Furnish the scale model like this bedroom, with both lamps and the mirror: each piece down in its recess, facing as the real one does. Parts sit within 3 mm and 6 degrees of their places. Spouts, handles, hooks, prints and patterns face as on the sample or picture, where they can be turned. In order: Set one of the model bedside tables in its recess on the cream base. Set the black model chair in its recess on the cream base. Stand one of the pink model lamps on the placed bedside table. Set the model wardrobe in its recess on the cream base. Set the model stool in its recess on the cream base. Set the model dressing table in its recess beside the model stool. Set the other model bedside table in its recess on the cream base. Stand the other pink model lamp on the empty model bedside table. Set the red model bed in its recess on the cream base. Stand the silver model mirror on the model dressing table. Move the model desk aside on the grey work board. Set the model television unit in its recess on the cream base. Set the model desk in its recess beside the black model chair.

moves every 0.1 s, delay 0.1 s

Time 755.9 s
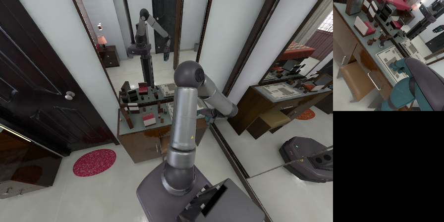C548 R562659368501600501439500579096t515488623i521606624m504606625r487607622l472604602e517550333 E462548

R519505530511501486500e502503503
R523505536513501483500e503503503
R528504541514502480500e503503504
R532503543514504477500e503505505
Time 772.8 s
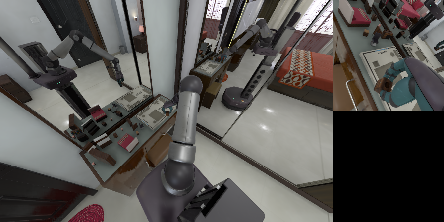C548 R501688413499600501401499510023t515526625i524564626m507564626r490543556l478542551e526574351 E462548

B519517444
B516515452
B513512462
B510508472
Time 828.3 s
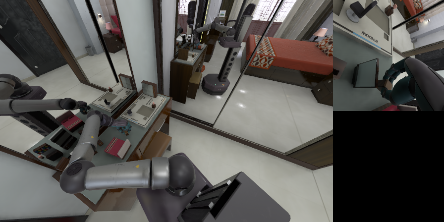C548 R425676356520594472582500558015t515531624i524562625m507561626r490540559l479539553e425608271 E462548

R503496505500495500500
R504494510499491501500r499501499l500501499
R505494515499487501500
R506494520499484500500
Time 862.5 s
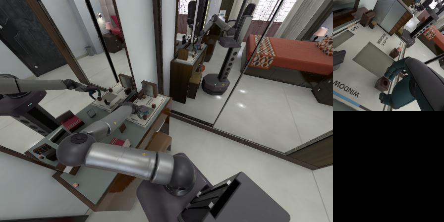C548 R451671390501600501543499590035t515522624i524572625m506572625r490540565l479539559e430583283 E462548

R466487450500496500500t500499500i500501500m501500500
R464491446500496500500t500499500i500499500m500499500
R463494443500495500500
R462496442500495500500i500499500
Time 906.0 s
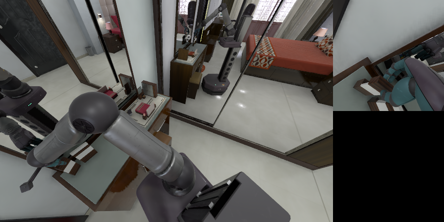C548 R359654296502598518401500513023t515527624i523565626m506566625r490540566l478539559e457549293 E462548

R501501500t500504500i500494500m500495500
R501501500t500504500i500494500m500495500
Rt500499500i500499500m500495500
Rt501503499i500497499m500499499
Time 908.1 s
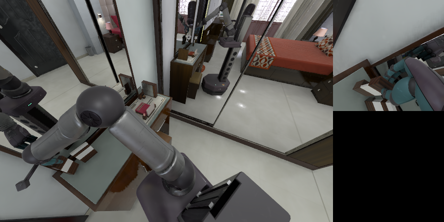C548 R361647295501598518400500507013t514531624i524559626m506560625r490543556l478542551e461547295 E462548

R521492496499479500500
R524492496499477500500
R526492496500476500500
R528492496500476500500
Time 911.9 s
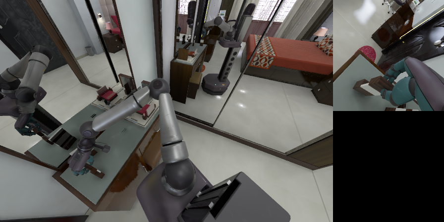C548 R398654291483598505458498409018t515529624i524561626m506562625r490543556l478542551e491578353 E462548

R498495501499500499500t500496500i500508500l500499503
R493492503499501497500i500504500r500498507l501498506
R485487509497503494500m500501500r500499504l500499503
R476483515496505491500t500496500i500504500m500505500r500500504l500500503e480508498
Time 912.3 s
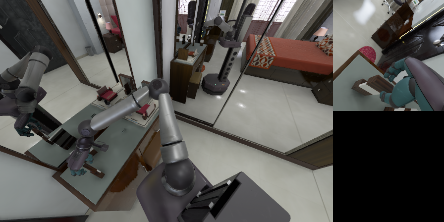C548 R396653291485599504458498409031t515524624i524570626m506570625r490541561l478540556e490578352 E462548

R469481523494507488500t500484500i500516500m500517500r500500502l500500502
R464482530493508486500t500472500i500528500m500528500r500500502
R463486536492509485500t501471499i500529499m500529500r500500502
R463489539492509484500l501500501
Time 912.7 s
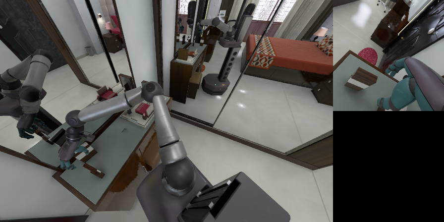C548 R386647299499600498450498413073t514504625i524592627m506591626r490541564l478540558e482581351 E462548

R466495539492509485500r500499501
R470500536493508487500
R477506529494507490500
R484509521496505492500t500498499i500502499m500502499
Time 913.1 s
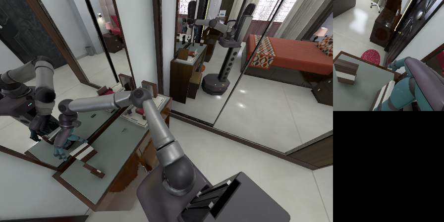C548 R375646312516598488441499419096t515490624i524604625m506604626r490540566l479540559e470587348 E462548

R492508512497503495500
R497504505m500502500
hold
hold
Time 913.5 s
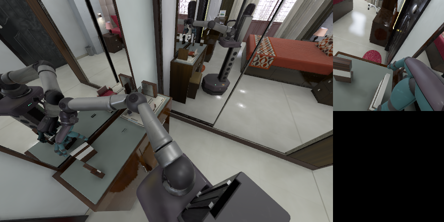C548 R372648316521596483439500421096t515488623i523602626m507607625r490540566l479540559e464592346 E462548

hold
hold
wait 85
R502504500
R502509500501501501500
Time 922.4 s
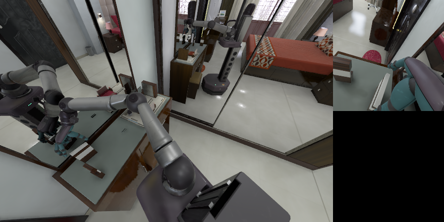C548 R372648316521596484438500421096t515488623i524604625m507607625r490540566l479540559e464592346 E462548

R502513501e501509504
R502514500t500511502i500496500m500495500
R501511500
R501508499t500510501i500497500m500495500
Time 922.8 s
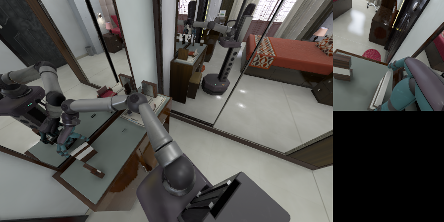C548 R372652316520597484438500422096t515490623i523602625m507606625r490540566l479540559e464594347 E462548

R501505500t500502501i500505499m500495500
Rm500495500
R501504500m500495500
Rt499500500i500503499m500495500
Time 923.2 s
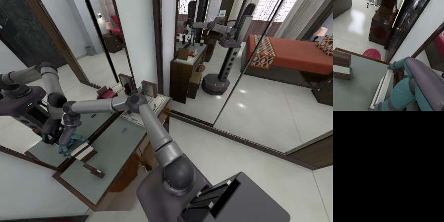C548 R372654316520597484438500422090t516495624i523601626m506599625r490540566l479540559e464595347 E462548

Rm500495500
R502500499m500499500
Rt500509501i500498500m500498500
Rt500517502i500494502m500494500r500500497l500500498
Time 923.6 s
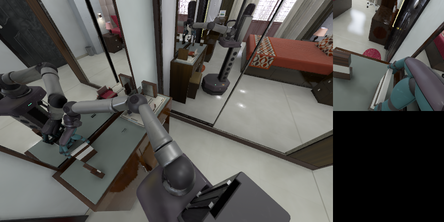C548 R372655316520597484438500422089t515494624i523602626m506594625r490540566l479540559e464596347 E462548

Rt501522502i500491502m500491500
Rr500500497l501500497
Rt501521500i499487502m500494499r500500497
Ri499485502r500500497l501501498
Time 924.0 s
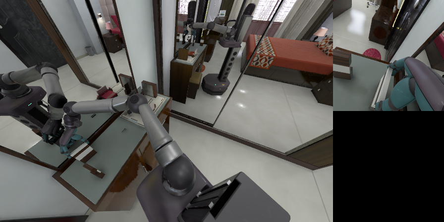C548 R372655316520597484438500422079t515500625i524602626m506587625r490540563l479540557e464596347 E462548

Rt501520500m500498500r500500497l500500498
R501498500i498485502r500500497l500500498
R501495500
R501491500t502519500r500501498l500501498
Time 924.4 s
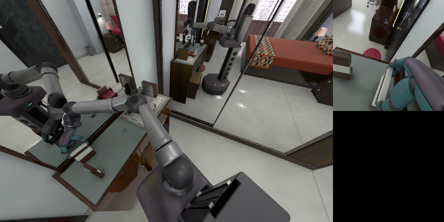C548 R372655316520597485438500422075t514502625i524600625m506584625r490540560l479540554e464595347 E462548

R501483500
R502479500
R502482500t503519500r499501499l500501498
hold
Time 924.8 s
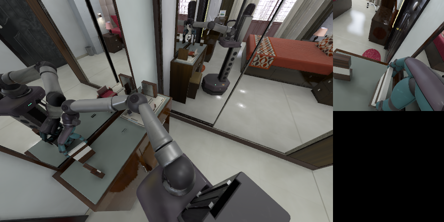C548 R372651316520597484438500422075t514502625i524601625m506584625r490541558l479541552e464593347 E462548

hold
R501498499r500501499
R501498499
hold
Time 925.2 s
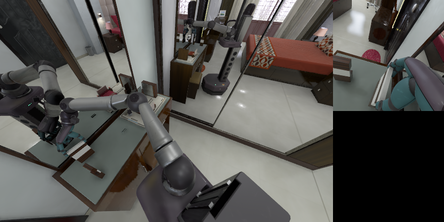C548 R372649316520597484438500422075t515502625i524601625m506584625r490541557l478542551e465592346 E462548

R502497501500501500500
R503495504500504500500
R505494507500508500500
R507493511500513499500
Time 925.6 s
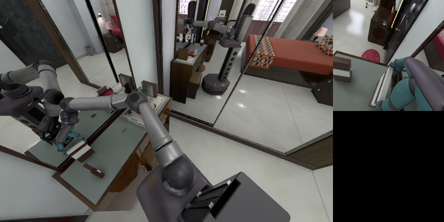C548 R372648317520597484436500423075t515502625i524601625m506584625r490542556l478542551e465592347 E462548

R509492515500516499500
R510492518499519499500
R511491521499522500500
R512492523499523500500
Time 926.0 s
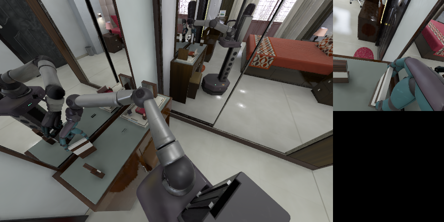C548 R375646322517596480422501437075t515502625i524601625m506584625r490542556l478542551e472588349 E462548

R513491525500524499500e532484507
R514491527500524499500e531483505
R515491530499524499500e531481502
R516491532499524499500e530480500
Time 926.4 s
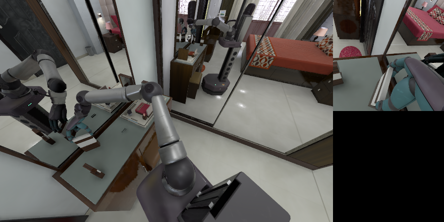C548 R378643330512596475408501461075t515502625i524601625m506584625r490542556l478542551e483582352 E462548

R517492533499525499500
R517492533499525499500t501518500i498484503r500501499
R517492534499524500500
R517492536499524500500
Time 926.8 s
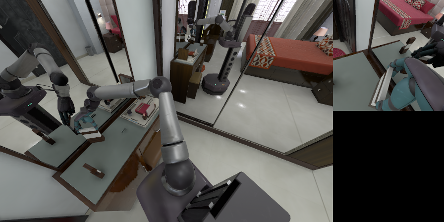C548 R383641341505596471401502490075t515502625i523601625m506584625r490542556l478542551e493574351 E462548

R518491537499524500500
R518492537499524499500
R518492538499524499500
R518493538499525500500
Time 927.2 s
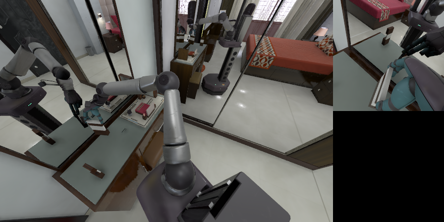C548 R389638354497595470402503518076t515502625i523601625m506584625r490543556l478542550e500567348 E462548

R519493539499525500500
R519492539499524500500
R518493539499524500500
R518493539499524500500
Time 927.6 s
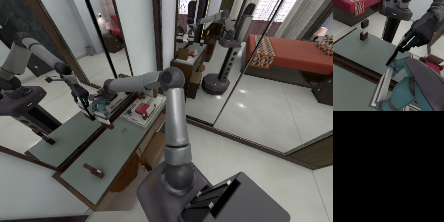C548 R394636367489595470411503545076t514502625i523601625m506584625r490543556l478542550e504560343 E462548

R518494539499524500500
R518495538499524500500
R517495538499525501500e496489488
R518496538499525501500e493490489
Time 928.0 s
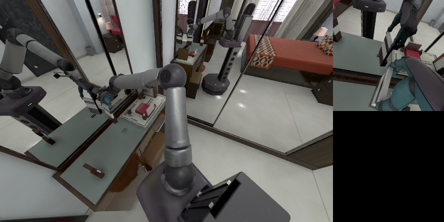C548 R400635381480594473427505569076t514502625i523601625m506584625r490543556l478542550e505555338 E462548

R518496538499524501500
R518497537499524500500
R517498537499524500500
R517499536499525500500
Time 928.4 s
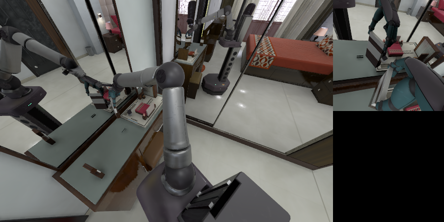C548 R405634394472594478450505587076t514502625i523601625m506584625r490543556l478542550e502551334 E462548

R517500535500525501500
R517500533500525501500
R517503531500524501500
R517504530500524501500
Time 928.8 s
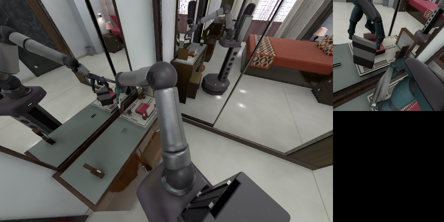C548 R410634406466593486477506597076t514502625i523601625m506584625r490543556l478542550e496550331 E462548

R517506529500524501500
R516508526500524501500
R516510524499524501500
R515512521499524500500
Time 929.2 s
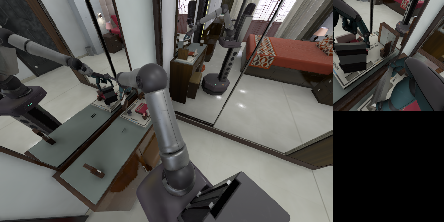C548 R416637417463593496505507600076t514502625i523601625m506584625r490543556l478542550e488550328 E462548

R515514519500524500500
R514516515500522500500e475512499
R513517512500520501500e478513501
R511518510500517501500e481513502
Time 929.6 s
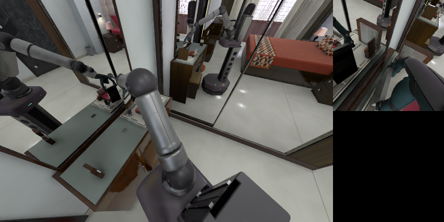C548 R420642423462593505532508594076t514502625i523601625m506584625r490543556l478542550e479553327 E462548

R509516507500513500500e484511502
R506512504500509500500
R504507501
hold
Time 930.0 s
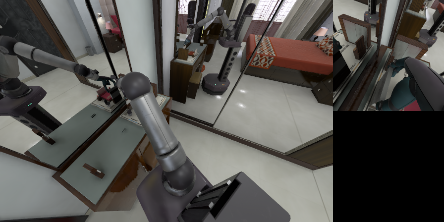C548 R423648426463592510546508589076t514502625i523601625m506584625r490543556l478542550e473557328 E462548

hold
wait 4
R500500499
hold
hold
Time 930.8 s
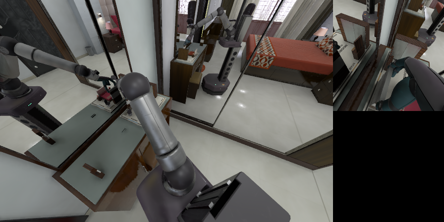C548 R423648426463592511546508588076t514502625i523601625m506584625r490543556l478542550e472557328 E462548

hold
hold
R502501499t502517500i498483503m501501500
R503503499501501501500
R503504499
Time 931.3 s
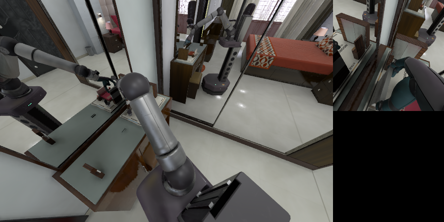C548 R423649426463592511546508588076t514502625i523601625m506584625r490543556l478542550e472557328 E462548

R503503499
R504502499
R505500500
R506499501
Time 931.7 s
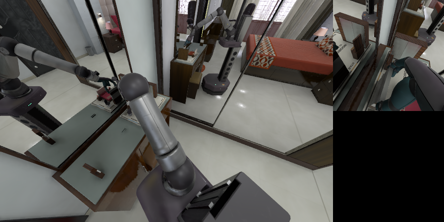C548 R424650426463592512547508588076t514501625i523600626m506584625r490543556l478542550e472558328 E462548

R506499502
R504499501500500499500
R500499501499500498500
R496499501499500496500
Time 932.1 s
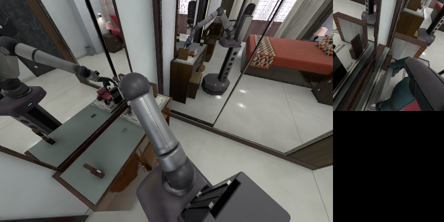C548 R425650426463592512547508588076t515501625i523600626m506584625r490543556l478542550e472557328 E462548

R494500501499500495500
R493501500500500494500
R493501500500500495500
R493501500500500495500
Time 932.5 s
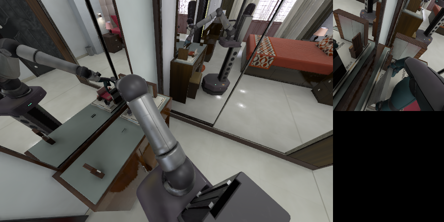C548 R423651427469594511548506588076t515501625i523600626m506584625r490543556l478542550e470559329 E462548

R494501500499500495500
R493501500500500495500
R494501499
R494501499501500498500
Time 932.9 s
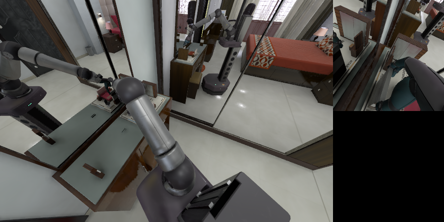C548 R421652427475596510548503588076t515501625i523600626m506584625r490543556l478542550e467562329 E462548

R495501499
hold
hold
hold
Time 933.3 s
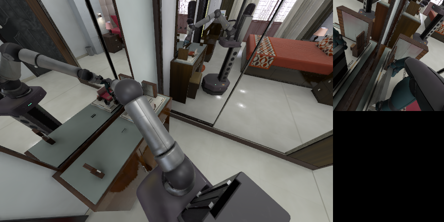C548 R419652427476596511548502588076t515501625i523600626m506584625r490543556l478542550e465564329 E462548

R501499500t502515500i499487502
Rt501506500i500495501
Rt500499500i500501500m500501500
R501498500t500497500i499503500m500503500
R502498501t500496500i499504499m500505500
Rt500489499m500522500r500499504l500499503
R502499501t500492499i500502499m500522500
